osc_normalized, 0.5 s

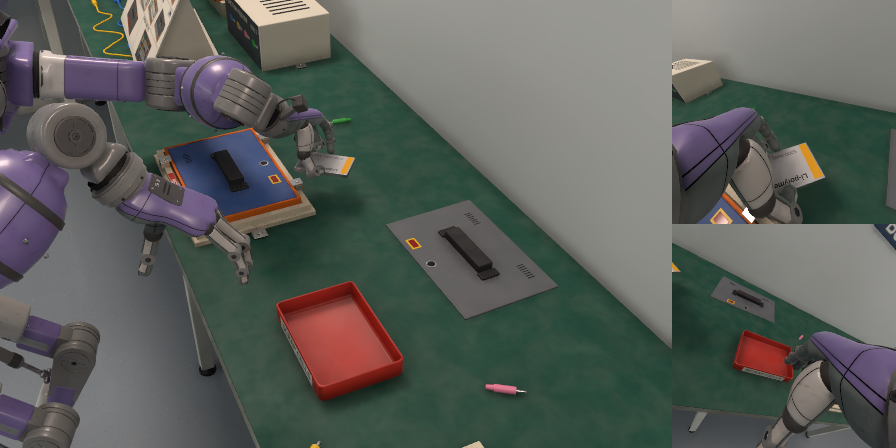R 498 -306 174, 0 0 -100, 100 0 0, 96, tips 15 -12 123, 21 106 124, 4 106 125, -13 107 122. L 671 73 65, 40 -12 -91, -32 -95 -2, 32, tips 16 -15 109, 16 -79 109, 6 -45 63, -10 -43 56. Base. Camera 647 -1016 768, 3 80 -61, 100 -5 -2

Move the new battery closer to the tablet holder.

[0.000, 0.000, 0.000, 0.000, 0.000, 0.000, -1.00, 0.000, 0.000, 0.000, 0.000, 0.000, 0.000, 0.000, 0.000, 0.000, 0.000, 0.000, 0.000, -0.081, -0.712, -0.012, 0.012, -0.006, -0.068, 0.66, -0.008, 0.003, 0.006, 0.000, 0.000, 0.000, 0.000, 0.000, 0.000, 0.000, 0.000, 0.000, 0.000, 0.000, 0.000]
